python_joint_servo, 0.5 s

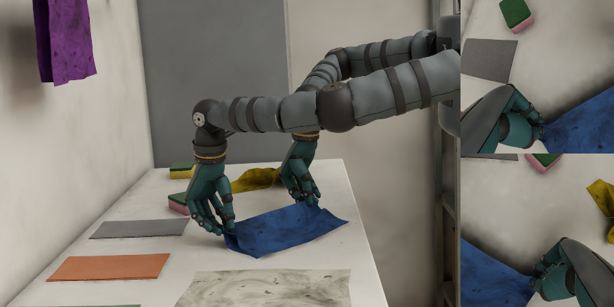R joints 84 37 -100 111 72 -82 124, 391 -76 32, -30 37 -88, 62 -62 -48, 0, tips 14 39 124, 19 51 126, 4 50 125, -12 47 121, -28 49 109. L joints 76 8 -74 41 75 -80 -13, 541 72 34, -37 29 -88, -63 62 47, 0, tips 11 -38 124, 18 -49 125, 3 -50 126, -12 -47 122, -28 -49 109. Torso joints 770. Camera 380 1201 401, 13 -97 -19, -99 -11 -8
right.servo_j([1.475, 0.637, -1.747, 1.933, 1.258, -1.426, 2.157])
right.gripper.move(0.000)
right.move_thumb(0.014, 0.039, 0.124)
right.move_index(0.019, 0.051, 0.126)
right.move_middle(0.004, 0.050, 0.125)
right.move_ring(-0.012, 0.047, 0.121)
right.move_little(-0.028, 0.049, 0.109)
left.servo_j([1.327, 0.145, -1.286, 0.708, 1.306, -1.398, -0.230])
left.gripper.move(0.000)
left.move_thumb(0.011, -0.038, 0.124)
left.move_index(0.018, -0.049, 0.125)
left.move_middle(0.003, -0.050, 0.126)
left.move_ring(-0.012, -0.047, 0.122)
left.move_little(-0.028, -0.049, 0.109)
torso.move(0.770)

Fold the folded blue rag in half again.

right.servo_j([1.476, 0.632, -1.745, 1.933, 1.260, -1.430, 2.162])
right.move_thumb(0.017, 0.057, 0.117)
right.move_index(0.020, 0.040, 0.122)
right.move_middle(0.004, 0.046, 0.123)
right.move_ring(-0.012, 0.049, 0.121)
right.move_little(-0.028, 0.051, 0.109)
left.servo_j([1.326, 0.144, -1.286, 0.704, 1.305, -1.396, -0.231])
left.move_thumb(0.016, -0.057, 0.117)
left.move_index(0.019, -0.039, 0.121)
left.move_middle(0.004, -0.046, 0.123)
left.move_ring(-0.012, -0.049, 0.122)
left.move_little(-0.028, -0.051, 0.110)
